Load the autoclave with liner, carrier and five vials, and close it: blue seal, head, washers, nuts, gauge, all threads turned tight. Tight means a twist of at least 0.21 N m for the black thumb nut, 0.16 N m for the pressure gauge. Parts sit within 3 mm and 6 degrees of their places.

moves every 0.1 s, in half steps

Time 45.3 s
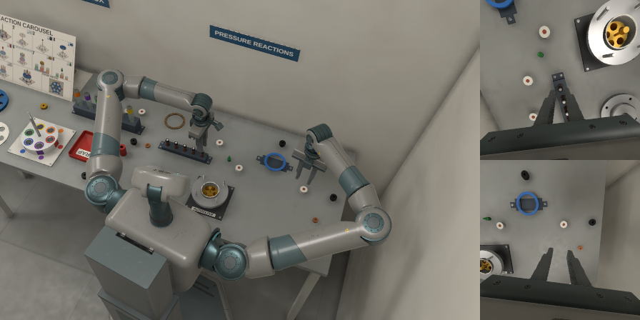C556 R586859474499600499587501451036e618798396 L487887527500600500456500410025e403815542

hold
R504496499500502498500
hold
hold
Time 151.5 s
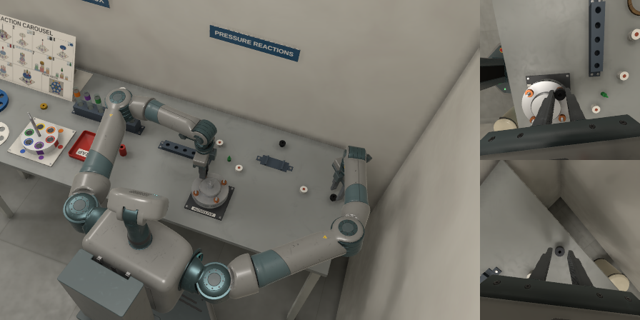C556 R625895480499600500534500406040e604819398 L491881491500600500525500597027e413822524

L496500499500404500509
L498498500500366500500
L498498498500354500500e496480499
L498498500500352500500
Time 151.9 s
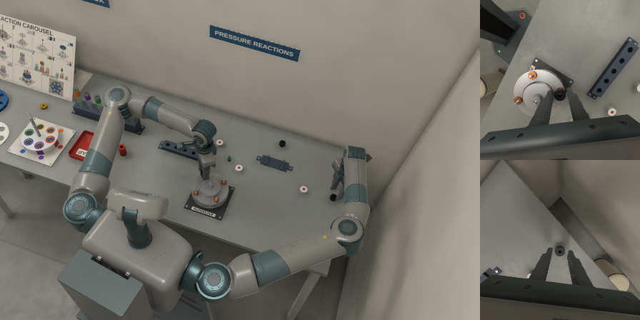C556 R625895480499600500534500406040e604819398 L490882491500600499454500589036e412818524

L498498500502352500500
L498498498500352500500e501478496
L498498498500354500500
L498496498500354500500
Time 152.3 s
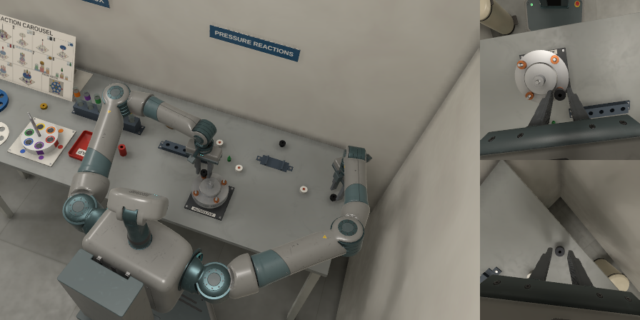C556 R625895480499600500534500406040e604819398 L491882491500600499403500524036e412814523

L498498498500352500500
L498498498502352500500e503478495
L498498498502352500500
L498498498500352500500
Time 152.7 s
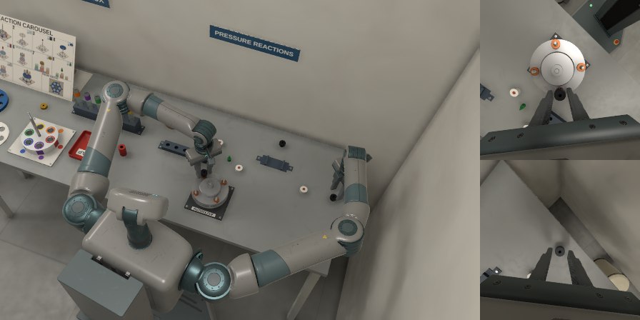C556 R625895480499600500534500406040e604819398 L491882491500600500418500442036e412810523

L498498500500352500500e501480496
L498498500500352500500
L498498498500352500500
L498498498500354500500e501474494
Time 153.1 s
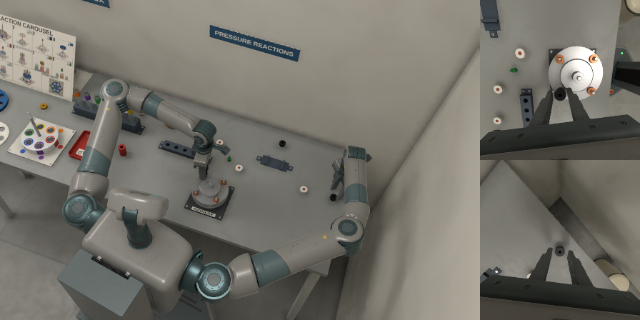C556 R625895480499600500534500406040e604819398 L491881491500600500491500400036e412806522

L498498498500354500500
L496498501500352500500
L498498498500352500500e503474493
L496500499500352500500
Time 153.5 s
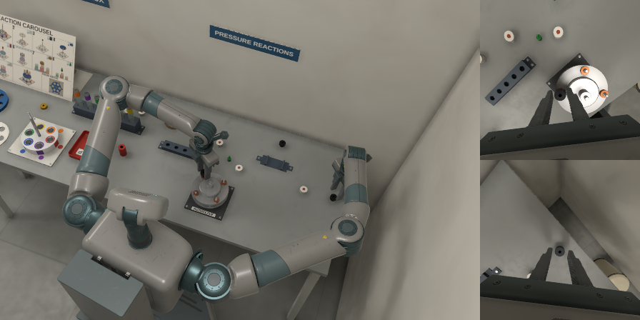C556 R625895480499600500534500406040e604819398 L491882491500600500569500427036e412802521

L498498498500352500500
L498498498500352500500e504470489
L498498500502352498500
L498498500502360500500
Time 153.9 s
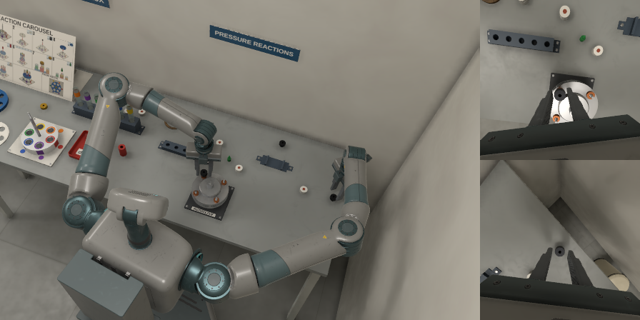C556 R625895480499600500534500406040e604819398 L491882491500600500600500505036e412796519

L498498498500430500500
L498498498500522500474e501508504
L498500498500600500500
L498500498500636498500
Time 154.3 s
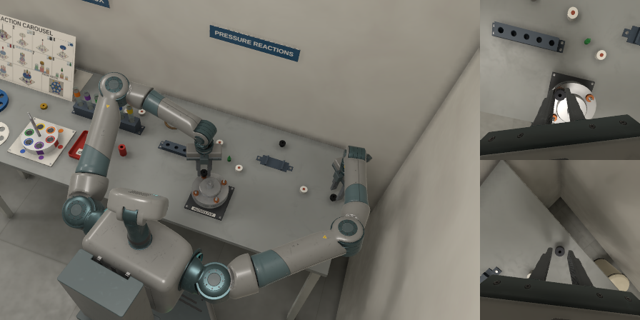C556 R625895480499600500534500406040e604819398 L491881491499600500600501494027e412795519

L498500498500646498500e495538513
L498500498500648500500
L498500498500648500500
L498500498500648500500e502530508
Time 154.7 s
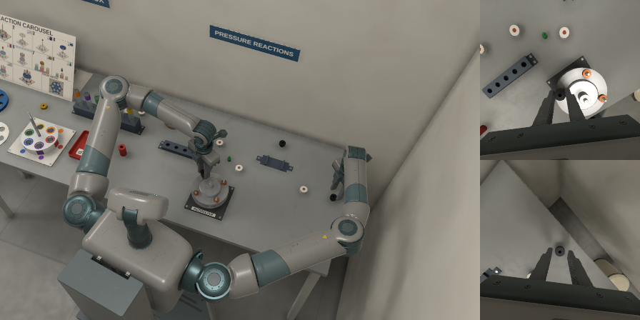C556 R625895480499600500534500406040e604819398 L491882491500600500561500421027e412801521

L498500498500648500500
L498500498500648500500
L498500498500648500500
L498500498500646500500e500532508
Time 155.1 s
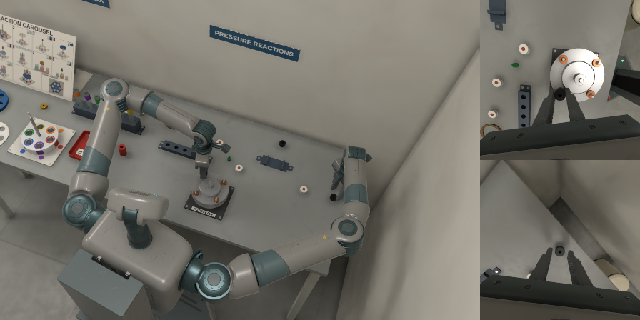C556 R625895480499600500534500406040e604819398 L491882491500600500480500402027e411806522

L498500498500646500500
L498500498500648500500
L498500498500648500500e505522503
L498500498500648500500
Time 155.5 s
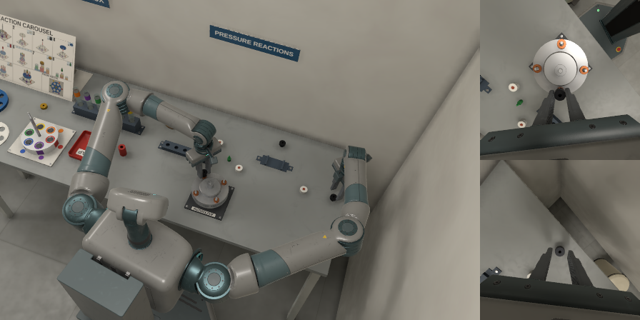C556 R625895480499600500534500406040e604819398 L491882491500600500413500450027e411810523

L498500498500648500500
L498500498500648500500
L498500498500648500500e505524503
L498500498500648500500
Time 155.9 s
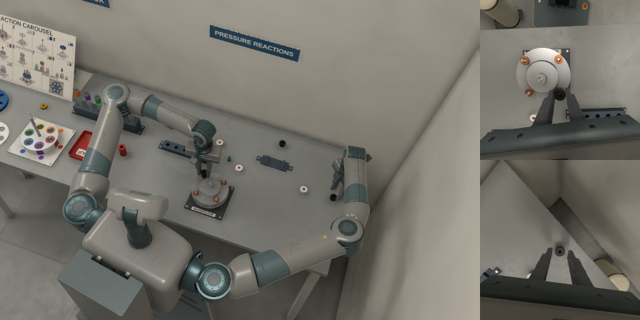C556 R625895480499600500534500406040e604819398 L491882491500600500406500533027e412814523

L498500498500648500500
L498500498500648500500
L498500498500648500500e506518501
L498500498500648500500
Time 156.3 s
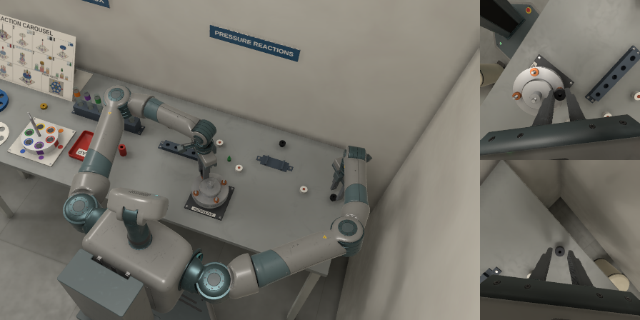C556 R625895480499600500534500406040e604819398 L490882491500600500463500593027e412817524

L498500498500646500500
L498500498500618500500
L498498498500572500500
hold
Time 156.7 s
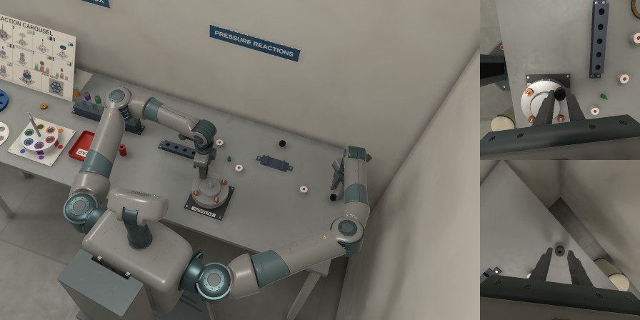C556 R625895480499600500534500406040e604820398 L490882491500600500524500597027e413820524

hold
hold
hold
L498498498500452500510
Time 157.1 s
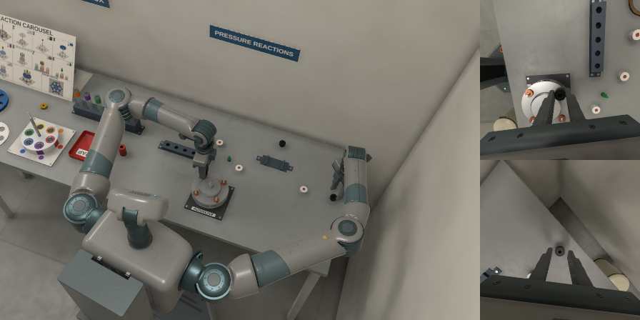C556 R625895480499600500534500406040e604820398 L490882491500600500525500597028e413820524

L498498498500406500509e500484498
L498498500500368500500
L498498500502356500500
L498498500500352500500
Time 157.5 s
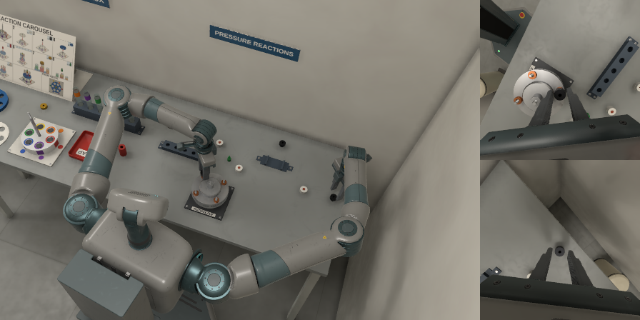C556 R625895480499600500534500406040e604820398 L491882491500600500454500589036e412817524

L498500498500352500500e502482498
L496500499500352500500
L496498499500352500500
L498498498500352500500
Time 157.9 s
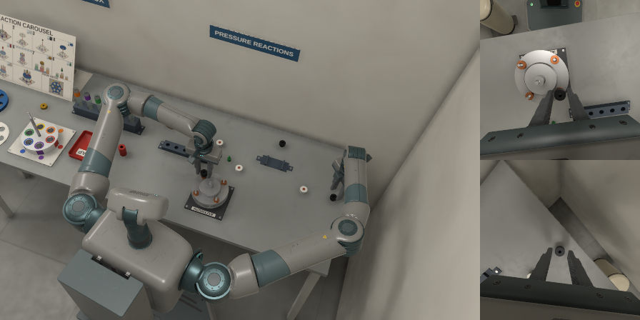C556 R625895480499600500534500406040e604819398 L491882491500600500403500523036e412814524

L498498498500352500500e503480495
L498498500500354500500
L498498498500354500500
L498498498500352500500e501478496
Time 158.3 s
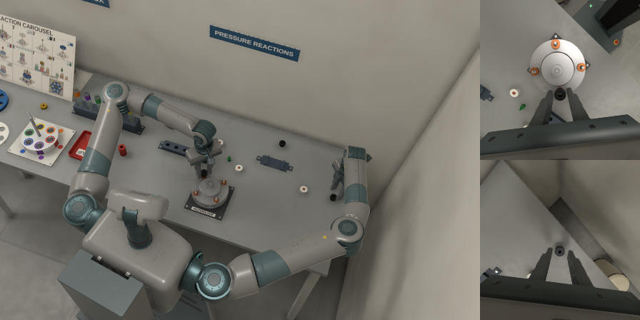C556 R625895480499600500534500406040e604819398 L491882491500600500418500442036e411811523

L498498498500352500500
L498498500500352500500
L498498498500352500500e501480496
L498498498500380500500
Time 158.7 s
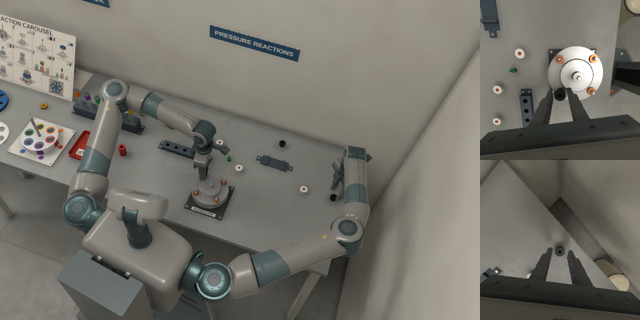C556 R625895480499600500534500406040e604819398 L491882491500600500490500400036e411807522

L498498498500464500500
L498498498500550500474e502510502
L498500500500610500500
L496498501500632500500
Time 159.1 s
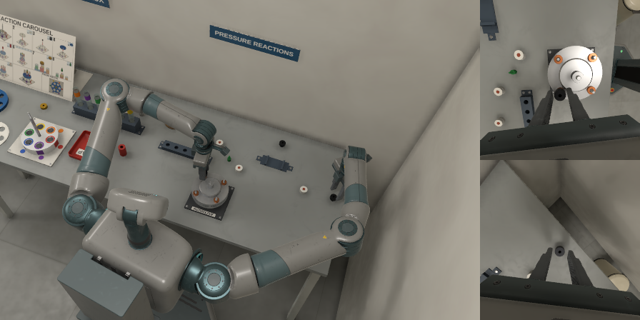C556 R625895480499600500534500406040e604819398 L491882491500600500467500406036e412807522

L496498499500638500500e501526506
L498498498500640500500
L498500498500640500500
L498500498500640500500e503522503
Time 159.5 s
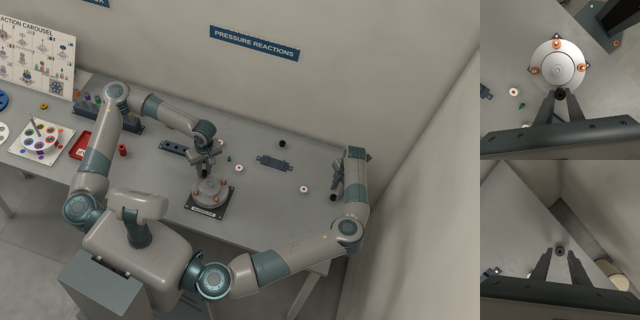C556 R625895480499600500534500406040e604819398 L490882491500600500409500459027e412811523

L498500498500640500500
L498500498500640500500
L498500498500640500500e503522503
L498500498500640500500
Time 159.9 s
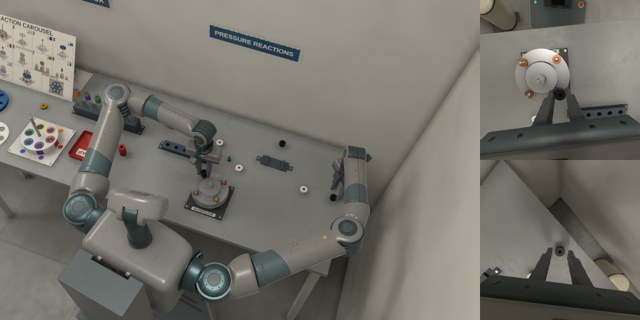C556 R625895480499600500534500406040e604819398 L491882491500600500407500537027e412814523

L498500498500640500500
L498500498500626500500
L498500498500586500500
Le502502500
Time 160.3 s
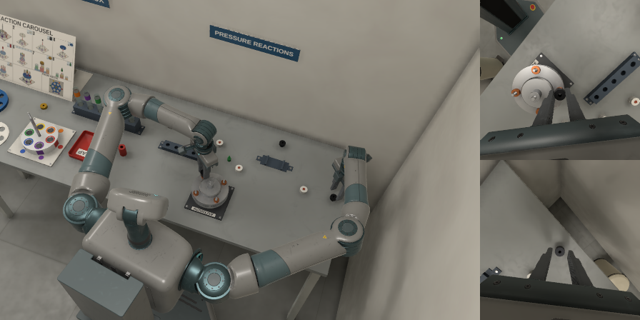C556 R625895480499600500534500406040e604819398 L491882491500600500449500586027e412818524

hold
hold
hold
R493514497 L498498498500500500510
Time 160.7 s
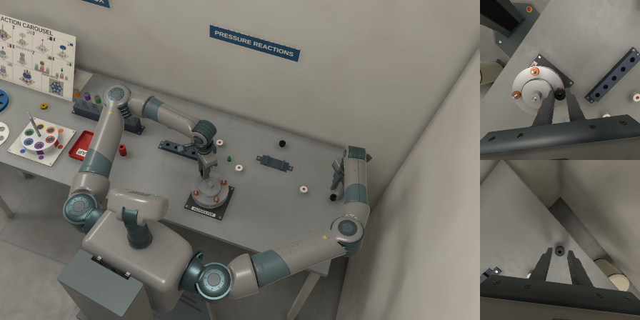C556 R625895480499600500534500406040e604819398 L491882491500600500451500587027e412817524

R489530496 L498494498500500500509
R491540496 L496474499
R493536497 L494448501500496500503
R497526497 L485428507500488500500
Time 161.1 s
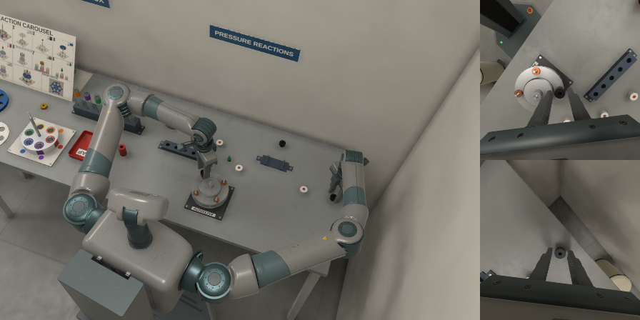C556 R624901480499600500534500406040e605822398 L490879491500600500451500587039e412815523

R498514498500500500471 L472420514500476500500
R498506498 L448438526500454500500
L428460536500432500500
L407488543500414500500e398488502
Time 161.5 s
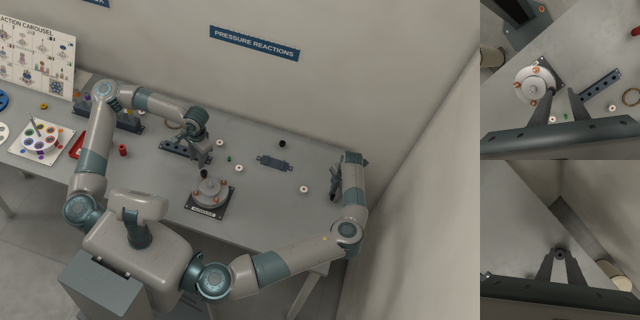C556 R624903480499600500534500406027e605823398 L482867496500600500428500570040e404809523

R496496499 L395506546500404500500e383494499
R491476498500496500500 L389518543500398500500
R483454498500492500500 L386522540500396500500
R462428496500482498500 L384524532500396500500
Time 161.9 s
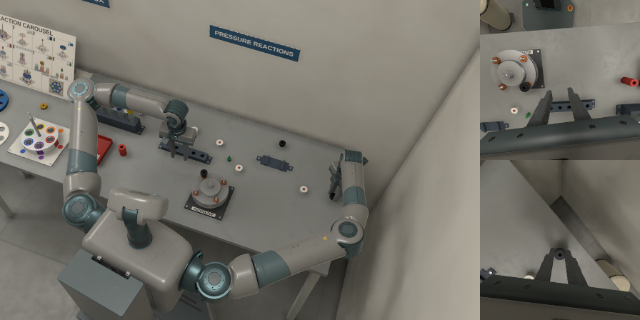C556 R623899480499600500537500407027e605822397 L464870503500600500402500518040e384808523

R439418493500470498500 L381524526500396500500
R410426489500454500500e500460484 L380524522500396500500e377514470
R388438486500442500500e500464482 L379524519500396500500
R374454485500434502500e499472488 L380524512498396500500
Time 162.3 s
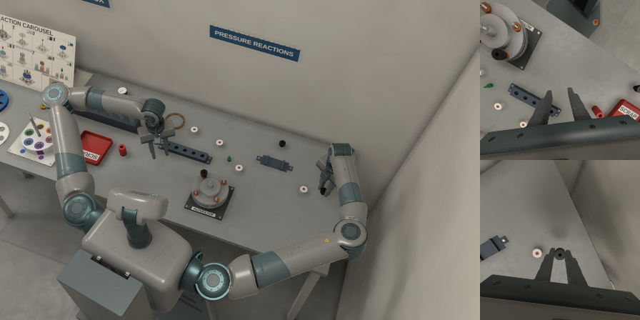C556 R608887478500600500560500420027e605815393 L444875507501600500409501459040e362811518

R367466482498432500500e497480497 L381524508498396502500
R365474483498430502500e495486507 L380522504498396502500
R363478483498430500500e493486514 L381524500500398502500
R363480483500430502500e492490520 L380522494500398502500
